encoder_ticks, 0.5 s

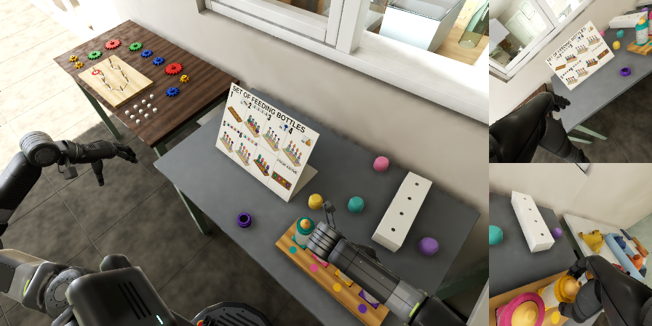R joints 104 54 -109 124 65 -106 136, 409 -298 141, 0 0 -100, 37 -93 0, 45, tips 14 16 124, 24 76 125, 6 76 125, -11 43 56, -22 42 50. L joints 101 103 -71 118 103 -77 -2, 330 433 293, 0 -1 -100, -94 34 0, 96, tips 15 12 123, 21 -106 124, 4 -106 125, -13 -107 122, -28 -104 102. Torso joints 280. Base. Camera 97 -199 974, 49 33 -81, 45 -89 -10
3229,2658,812,3453,2788,843,3599,45,14,16,124,24,76,125,6,76,125,-11,43,56,-22,42,50,3195,3222,1235,3396,3222,1176,2024,96,15,12,123,21,-106,124,4,-106,125,-13,-107,122,-28,-104,102,280,0,0,2048

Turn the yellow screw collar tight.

3230,2657,814,3452,2793,838,3606,69,15,3,124,24,90,125,6,90,125,-10,40,60,-22,40,54,3195,3222,1235,3396,3222,1176,2024,96,15,12,123,21,-106,124,4,-106,125,-13,-107,122,-28,-104,102,280,0,0,2048
